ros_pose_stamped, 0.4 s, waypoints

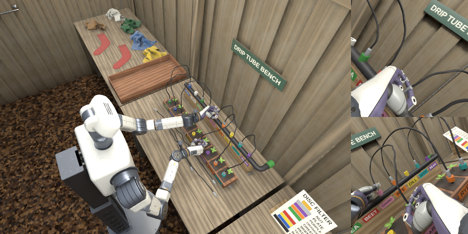R 599 21 920, 74 60 -31, 66 -75 12, 0, tips 19 36 105, 19 57 107, 7 45 63, -10 44 55, -22 42 51. L 781 93 1005, 74 -65 -17, -66 -74 -7, 1, tips 20 -35 105, 19 -57 107, 7 -46 62, -10 -44 56, -23 -42 51. Base. Camera 83 -585 2204, 28 53 -80, 88 -48 -1
right_pose: {position: {x: 0.5992, y: 0.0210, z: 0.9197}, orientation: {x: -0.742, y: -0.318, z: -0.567, w: 0.161}}
right_gripper: {position: 0.0000}
right_thumb: {thumb_x: 0.0191, thumb_y: 0.0365, thumb_z: 0.1052}
right_index: {index_x: 0.0189, index_y: 0.0574, index_z: 0.1075}
right_middle: {middle_x: 0.0067, middle_y: 0.0447, middle_z: 0.0627}
right_ring: {ring_x: -0.0098, ring_y: 0.0436, ring_z: 0.0552}
right_little: {little_x: -0.0223, little_y: 0.0424, little_z: 0.0509}
left_pose: {position: {x: 0.7811, y: 0.0932, z: 1.0048}, orientation: {x: 0.706, y: -0.295, z: 0.611, w: 0.203}}
left_gripper: {position: 0.0010}
left_thumb: {thumb_x: 0.0200, thumb_y: -0.0352, thumb_z: 0.1050}
left_index: {index_x: 0.0186, index_y: -0.0566, index_z: 0.1072}
left_middle: {middle_x: 0.0065, middle_y: -0.0457, middle_z: 0.0618}
left_ring: {ring_x: -0.0103, ring_y: -0.0436, ring_z: 0.0556}
left_little: {little_x: -0.0227, little_y: -0.0419, little_z: 0.0505}
base: {forward: 0.0000, left: 0.0000, turn_left: 0.000}

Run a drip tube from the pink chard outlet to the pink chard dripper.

right_pose: {position: {x: 0.5988, y: 0.0200, z: 0.9104}, orientation: {x: -0.745, y: -0.318, z: -0.563, w: 0.161}}
right_thumb: {thumb_x: 0.0173, thumb_y: 0.0595, thumb_z: 0.0885}
right_index: {index_x: 0.0248, index_y: 0.0314, index_z: 0.0837}
right_middle: {middle_x: 0.0067, middle_y: 0.0447, middle_z: 0.0628}
right_ring: {ring_x: -0.0100, ring_y: 0.0434, ring_z: 0.0554}
right_little: {little_x: -0.0215, little_y: 0.0420, little_z: 0.0503}
left_pose: {position: {x: 0.7807, y: 0.0945, z: 0.9978}, orientation: {x: 0.707, y: -0.294, z: 0.611, w: 0.203}}
left_gripper: {position: 0.0003}
left_thumb: {thumb_x: 0.0206, thumb_y: -0.0473, thumb_z: 0.0984}
left_index: {index_x: 0.0211, index_y: -0.0447, index_z: 0.0998}
left_middle: {middle_x: 0.0065, middle_y: -0.0457, middle_z: 0.0619}
left_ring: {ring_x: -0.0104, ring_y: -0.0437, ring_z: 0.0549}
left_little: {little_x: -0.0223, little_y: -0.0419, little_z: 0.0506}
base: {forward: 0.0000, left: -0.0002, turn_left: 0.000}
